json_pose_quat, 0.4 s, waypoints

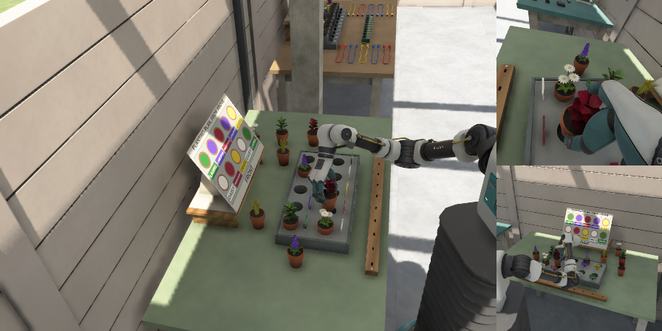R 467 -323 75, -21 26 -94, 77 64 0, 52, tips 15 12 125, 23 79 125, 6 79 126, -10 42 56, -22 41 51. Base. Camera 757 853 1161, -1 -79 -61, -99 8 -9
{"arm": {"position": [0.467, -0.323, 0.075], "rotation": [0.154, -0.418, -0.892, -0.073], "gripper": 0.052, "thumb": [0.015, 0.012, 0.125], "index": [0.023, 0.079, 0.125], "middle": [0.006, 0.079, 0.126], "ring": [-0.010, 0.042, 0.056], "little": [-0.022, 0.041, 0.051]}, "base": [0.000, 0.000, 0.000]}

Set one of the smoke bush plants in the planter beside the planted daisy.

{"arm": {"position": [0.466, -0.322, 0.045], "gripper": 0.037, "thumb": [0.016, 0.023, 0.124], "index": [0.023, 0.074, 0.125], "middle": [0.006, 0.075, 0.125], "ring": [-0.011, 0.042, 0.057], "little": [-0.021, 0.041, 0.052]}}
